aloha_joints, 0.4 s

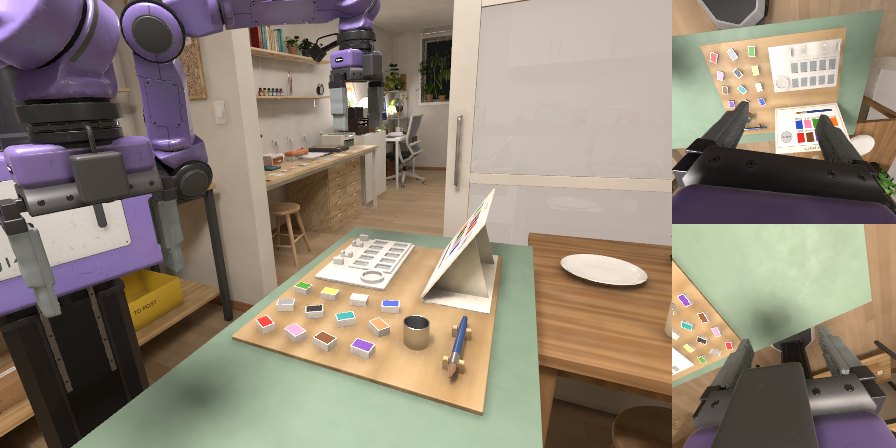R joints 135 12 62 81 104 103 -156, 487 -16 231, 0 0 -100, 0 -100 0, 94. L joints 158 -15 -58 89 63 -112 -18, 394 458 339, 0 0 -100, 0 100 0, 94. Torso joints 674. Base. Camera 846 -93 371, -66 69 -31, 73 68 -5
[2.756, -0.265, -1.018, 1.546, 1.101, -1.953, -0.317, 1.00, 2.364, 0.206, 1.085, 1.412, 1.819, 1.792, -2.728, 1.00, 0.674, 0.000, 0.000, 0.000]

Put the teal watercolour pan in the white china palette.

[2.751, -0.295, -0.997, 1.593, 1.097, -1.907, -0.366, 0.89, 2.364, 0.209, 1.085, 1.415, 1.819, 1.790, -2.728, 1.00, 0.674, 0.000, 0.000, 0.000]
